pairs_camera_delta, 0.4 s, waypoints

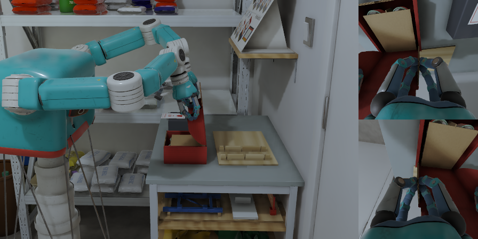R 45 -11 1416, 32 90 31, 60 -44 67, 4, tips 0 -9 122, 8 0 123, 0 8 123, -8 0 123. L 46 -58 1559, 24 93 28, -58 -9 81, 3, tips 0 10 122, 7 0 122, 0 -7 123, -9 0 123. Base. Camera 608, 0 -95 -31

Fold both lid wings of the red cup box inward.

R: position x=-25 y=+15 z=+12 rotation rx=+1.5 ry=+11.2 rz=-10.6 grip=-4 thumb thumb_x=+0 thumb_y=+8 thumb_z=-4 index index_x=-11 index_y=+0 index_z=-6 middle middle_x=+0 middle_y=-12 middle_z=-7 ring ring_x=+13 ring_y=+0 ring_z=-7 | L: position x=-25 y=+18 z=+2 rotation rx=-1.9 ry=-2.8 rz=-15.2 grip=-3 thumb thumb_x=+0 thumb_y=-8 thumb_z=-5 index index_x=-12 index_y=+0 index_z=-7 middle middle_x=+0 middle_y=+14 middle_z=-8 ring ring_x=+12 ring_y=+0 ring_z=-7 | base forward=+0 left=+0 turn_left=+0.0
